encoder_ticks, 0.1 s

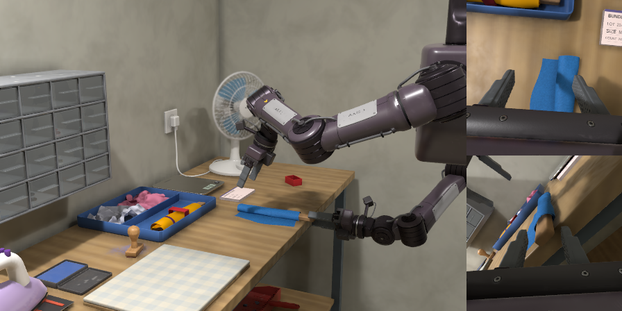R joints -13 14 -60 87 66 13 -118, 418 -72 830, 100 -5 0, -3 -72 -70, 44. L joints 65 3 -58 64 -82 -54 -52, 616 -26 944, 42 -2 -91, -4 -100 0, 77. Torso joints 758. Base. Camera 24 1420 1405, 39 -89 -24, -92 -40 -1
1905,2211,1367,3040,2802,2195,705,44,2787,2087,1384,2772,1119,1435,1460,77,758,0,0,2048

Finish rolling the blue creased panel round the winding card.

1872,2189,1418,3049,2755,2227,971,44,2787,2088,1384,2772,1119,1435,1460,77,758,0,0,2048
